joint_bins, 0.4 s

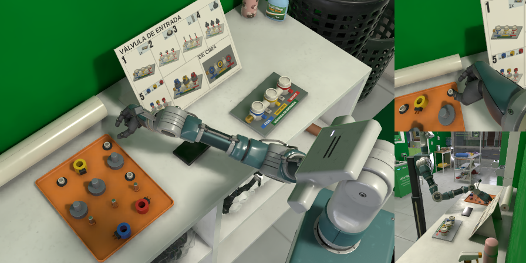R joints 24 27 -12 88 12 -54 82, 696 -269 989, 56 44 -70, 61 -79 0, 17, tips 15 24 124, 15 69 125, 6 44 74, -10 40 66, -21 39 60. Torso joints 812. Base. Camera 147 392 2127, 23 -54 -81, -91 -41 1

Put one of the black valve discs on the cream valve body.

130 125 126 120 125 131 127 45 128 128 128 128 128 128 128 128 128 128 128 128 128 128 128 128 128 128 128
